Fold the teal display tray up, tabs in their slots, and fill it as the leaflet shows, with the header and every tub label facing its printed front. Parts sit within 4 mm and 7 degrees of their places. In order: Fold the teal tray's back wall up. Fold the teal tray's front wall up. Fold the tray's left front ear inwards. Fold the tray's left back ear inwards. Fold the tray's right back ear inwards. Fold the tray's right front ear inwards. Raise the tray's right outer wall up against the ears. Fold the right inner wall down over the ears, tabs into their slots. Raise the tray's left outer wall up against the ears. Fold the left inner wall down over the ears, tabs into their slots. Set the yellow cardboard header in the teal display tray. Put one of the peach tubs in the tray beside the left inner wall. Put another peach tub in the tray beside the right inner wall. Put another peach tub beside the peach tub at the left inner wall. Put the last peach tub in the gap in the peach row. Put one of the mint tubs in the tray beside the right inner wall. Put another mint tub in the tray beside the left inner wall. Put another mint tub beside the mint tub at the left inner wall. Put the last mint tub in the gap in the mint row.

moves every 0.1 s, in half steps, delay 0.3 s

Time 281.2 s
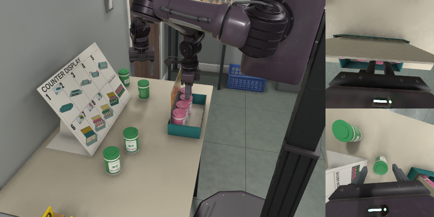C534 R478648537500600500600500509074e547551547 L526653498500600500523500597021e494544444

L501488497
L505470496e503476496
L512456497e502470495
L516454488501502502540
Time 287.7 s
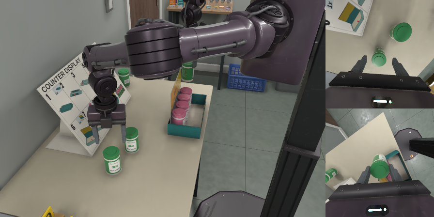C534 R533630525499600500572501431053e581535575 L459647421500600500600500508074e498546367

R521508452500522500500
R514504475
R508500494
R504500500498500501500
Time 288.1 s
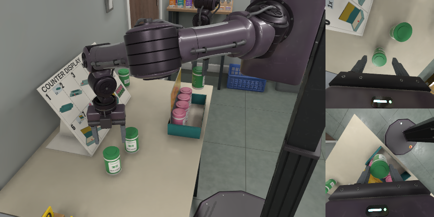C534 R540632510500600501554500416053e572533570 L458648421500600500600500508074e498546367

hold
R503504501 L503502496
R501530502 L502516481500502500500
R502562504 L505532469500504500500e507522488
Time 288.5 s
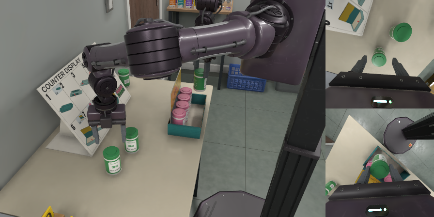C534 R541632509500600500553500415053e571534570 L459648421500600500600500508074e498546367

R502578504e476544492 L505540478
R501580502 L503538492500500500472
R501568502 L501526502
R502554504 L504516503
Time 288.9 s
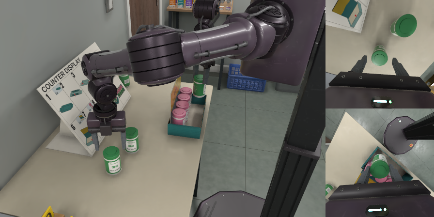C534 R541644509500600500554500416053e568541569 L459654416500600500600500507074e500549365

R501532502 L503504501
R504518500500500500510
R504508498500500500507
hold
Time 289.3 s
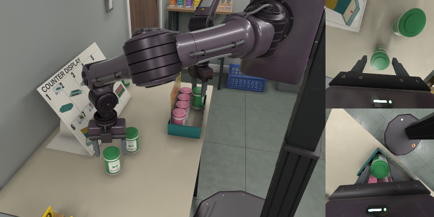C534 R540656510500600500554500416053e565548568 L459658417500600500600500507074e498550367

L503498501
hold
hold
hold
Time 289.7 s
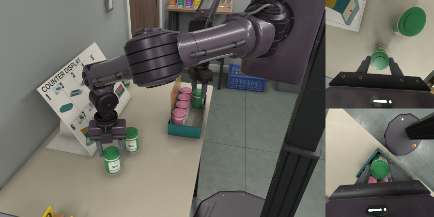C534 R540657510500600500554500416063e565549568 L459658416500600500600500507053e498550367

hold
R503478501 L503484501
R503458501 L503468501
R506444499e511462504 L503448501
R512436505e519456506 L511438504500498500500
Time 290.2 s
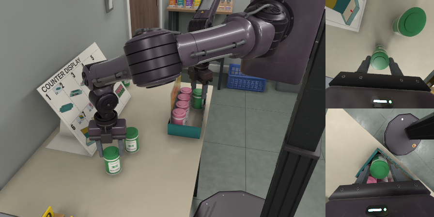C534 R540657510500600500554500416060e565548568 L459658416500600500600500507053e499550366

R524428531 L547442519500486500500
R535428558 L585452536500474500500
R538440564 L603458547500470500500
R530456552 L604462554499468498500
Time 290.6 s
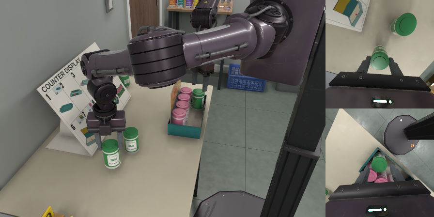C534 R541644511500600500554500416060e572539571 L460647417500600500600500509053e502548362

R516478528 L599466556499468498500
L594470556499468498500
L593474559499466498500e467480545
L595476562502466499500e462472563
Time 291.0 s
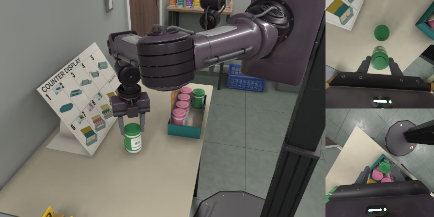C534 R548632523499600500553500415060e588535578 L482638428500600500595500532053e503547362

L596476569502468499500e458460583
L596480573500468500500e454458601
L592486575499466498500e460456622
L589492577501466497500e471460632
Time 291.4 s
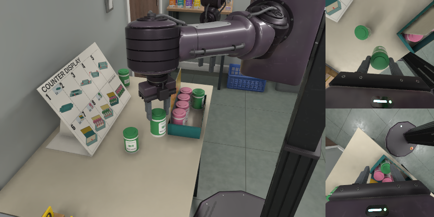C534 R548632523500600500554500416060e587535578 L502633441500600500584500554053e495541374

L580500572500470500500
L568504567500472500500
L552506552502478499500
L537506535502484499500
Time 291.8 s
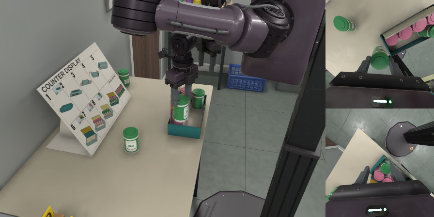C534 R548633523500600500554500416060e587535578 L521631457500600500569500573053e488533403

L520502517
L506500504
R501498497
hold
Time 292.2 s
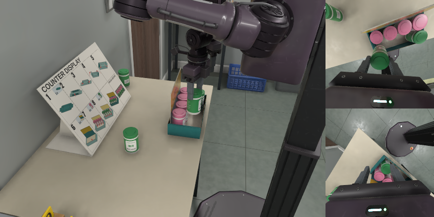C534 R548633523500600500554500416060e587535578 L532632468500600500557500582053e487535418

hold
hold
R499498498 L501498497
L498498496
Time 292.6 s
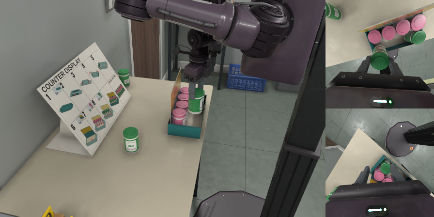C534 R548632523500600500554500416060e587535578 L532632468500600500557500582053e487535417

hold
hold
hold
L503532496500498500500
L502566495
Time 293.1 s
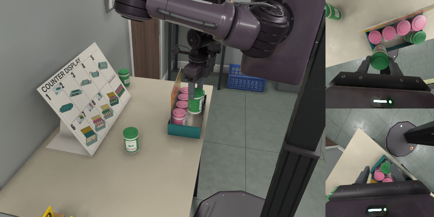C534 R548632523500600500554500416060e587535578 L531632468500600500557500582053e487535417

L500580496500498500500e494548519
L499580498e496546520
L499568498
L499552498
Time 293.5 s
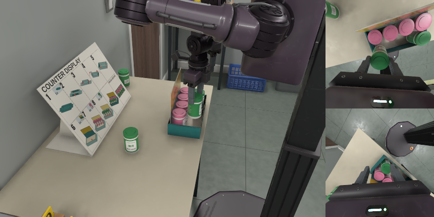C534 R548632523500600500554500416060e587535578 L531642468500600500556500583053e486542420

L501532497
L503518496500500500513
L502506499
L502502499
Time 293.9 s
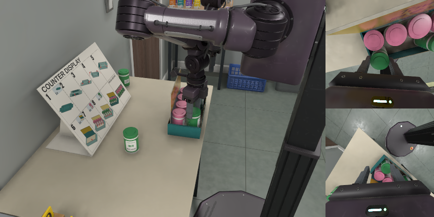C534 R548632523500600500554500416060e587535578 L531656468500600499556500583053e486550422

L502500499
hold
hold
hold
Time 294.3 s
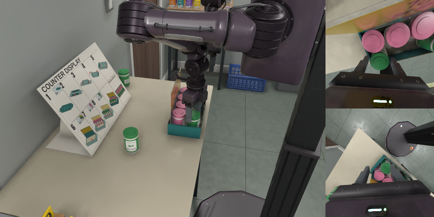C534 R548632523500600500554500416060e587535578 L531657468500600500556500583066e486551423

L501480497
L501458497
L504442498
L505442502500496500460
L490466529500480500460
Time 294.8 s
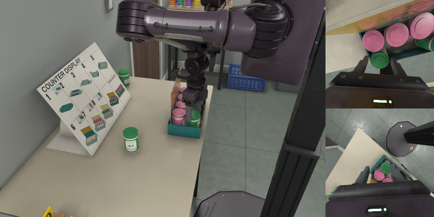C534 R548632523500600500554500416060e587535578 L531653468500600500556500583066e486548422

L472494561500462500460
L465506573500452500500e505510538
L466508570500454500500e509508540
L481504543500472500466
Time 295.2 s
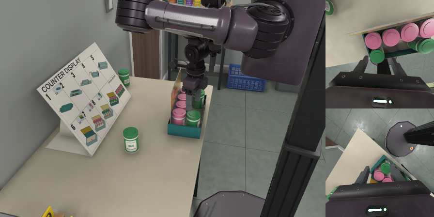C534 R548632523500600500554500416060e587535578 L528646474500600500543500590066e486545423

L495502512
L499516498
L500534496
L500532496501500502500
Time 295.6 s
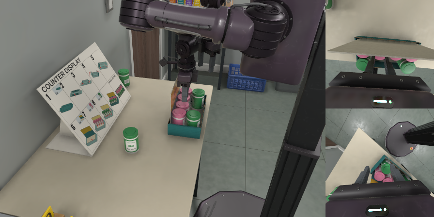C534 R548632523500600500554500416060e587535578 L523647485501600499522501598026e488546429

L499524498
hold
L501508497
hold
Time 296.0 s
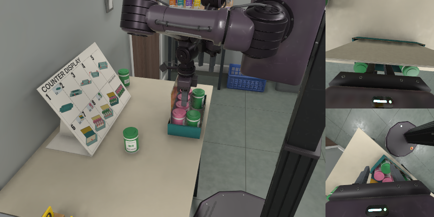C534 R548632523500600500554500416060e587535578 L523653484500600500522500598022e488549430

L499508498
L496508500
L494508501
L493508499
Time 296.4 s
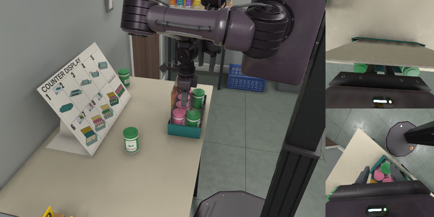C534 R548632523500600500554500416060e587535578 L523653484500600500522500598022e488549430

L498504496
L498490496
L500472496
L511456495
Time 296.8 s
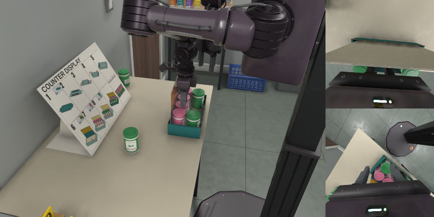C534 R548632523500600500554500416060e587535578 L522653485500600500522500598022e487549430

L517454494
L513470494
hold
hold
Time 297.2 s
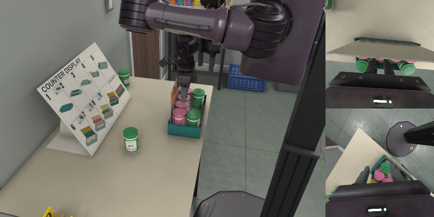C534 R548632523500600500554500416060e587535578 L524645484500600500522500598022e487545428

hold
hold
L496502460500506500540
L485504420500514500540e487490428
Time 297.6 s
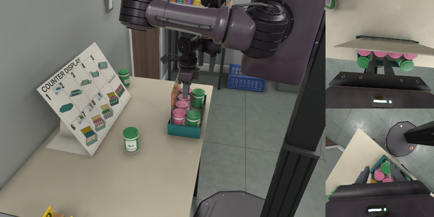C534 R548632523500600500554500416060e587535578 L524644484500600500522500598022e487545428

L471508396502518499540e488488394
L462510387502520499540
L451510391500522500540
L435510405500522500500
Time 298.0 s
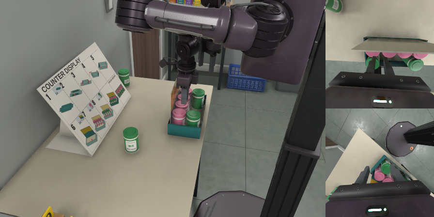C534 R548632523500600500554500416060e587534578 L520645470500600500530500595033e485543414

L416508425500522500500
L399506445498522501500e526512412
L389504465498524501500
L387502482498524501500
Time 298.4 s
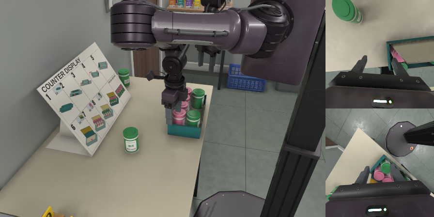C534 R548632523500600500554500416060e587535578 L506647450500600501545499589073e489543386

L393498495499522503500
L404496500501518502500
L426496503500514500500
L450496502500510500500
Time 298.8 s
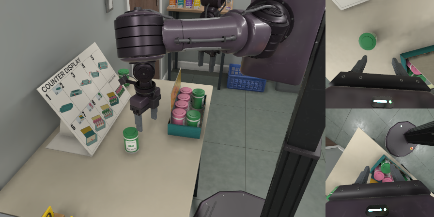C534 R548632523500600500554500416060e587535578 L481648445500600500560500580073e491544380

L476498501501506502500
hold
L502498499
hold
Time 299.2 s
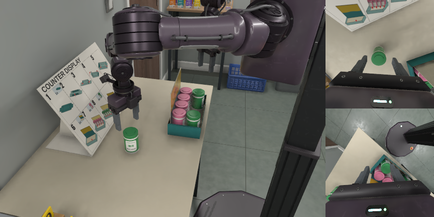C534 R548632523500600500554500416060e587534578 L469648445501600500566499575073e490544382

hold
hold
hold
L505498502
hold
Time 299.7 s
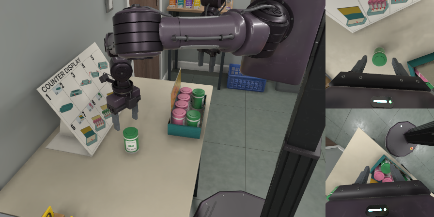C534 R548632523500600500554500416060e587534578 L469648445500600500566500575073e490544382

hold
L502500499
hold
L508508494
L521524483
L523536480
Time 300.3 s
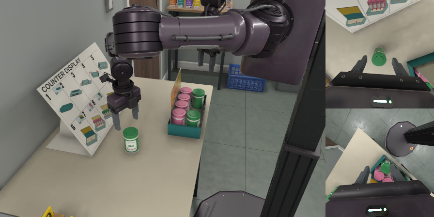C534 R548632523500600500554500416060e587535578 L469648445500600500566500575073e490544382

L514540487e497526504
L503534496500500500473e495528512
L501522502
L503510501
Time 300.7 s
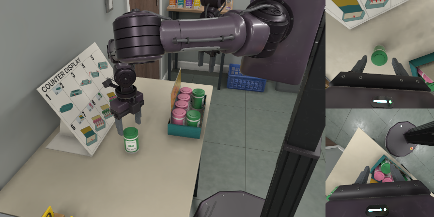C534 R548632523500600500554500416060e587535578 L472654442500600500566500575073e491548381

hold
hold
hold
hold
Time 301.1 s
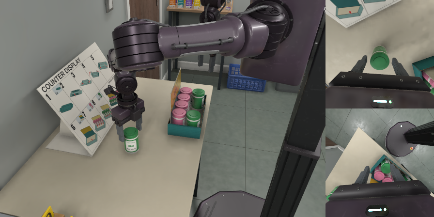C534 R548632523500600500554500416060e587535578 L472658442500600500566500575062e490550381

hold
L501498502500500500493
L503498501500500500504
hold
L502498499
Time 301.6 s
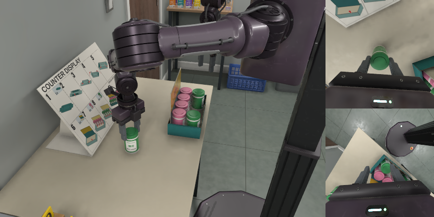C534 R548632523500600500554500416060e587535578 L472658442500600500566500575053e490550381

L502490499
L502476499
L502460499
L503442501
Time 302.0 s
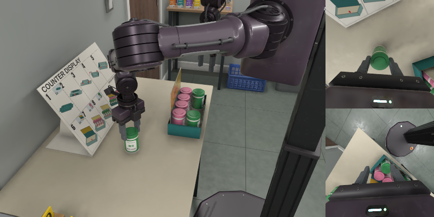C534 R548632523500600500554500416060e587535578 L472658442500600500566500575053e491550381

L527434505498488501500
L571438509498466501500
L602442517500450500500
L610444520500446500500e500482504
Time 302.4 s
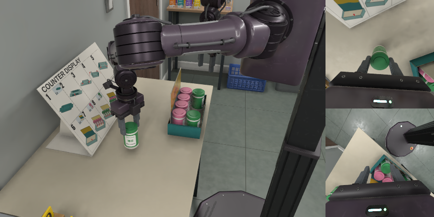C534 R548632523500600500554500416060e587535578 L472649442500600500565500576053e492546378

L611446526499446498500e493464526
L608450534499446498500e486456549
L604458545499444498500e482450573
L602468559499444498500e478454600
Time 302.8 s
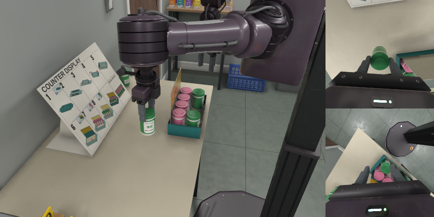C534 R548632523500600500554500416060e587535578 L494636446499600500534500594053e493541378

L598484572499446498500e476470619
L589498586499446498500
L577508589502448499500e495502639
L565514586502452499500e509492627
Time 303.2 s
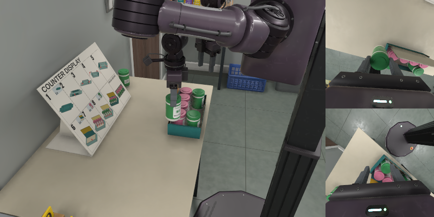C534 R548632523500600500554500416060e587535578 L515628457500600500493500600053e489532398

L549516572502460499500e516494601
L535514552502470499500
L519510531502480499500
L508502512
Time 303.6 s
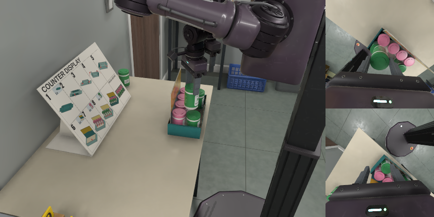C534 R548632523500600500554500416060e587534578 L531630476500600499457501590053e490531426

hold
hold
hold
hold
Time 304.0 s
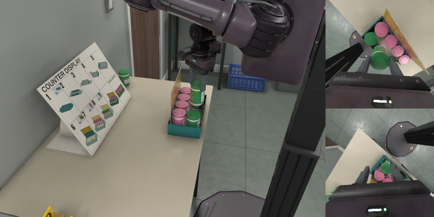C534 R548632523500600500554500416060e587535578 L535632482500600500446500584053e491533431

hold
L500500496
L499500494
hold
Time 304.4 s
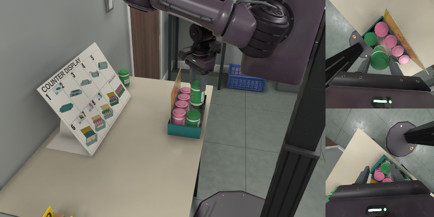C534 R548632523500600500554500416060e587535578 L535632482500600500447500585053e491533431

L501498497
hold
L501502497
L501530497
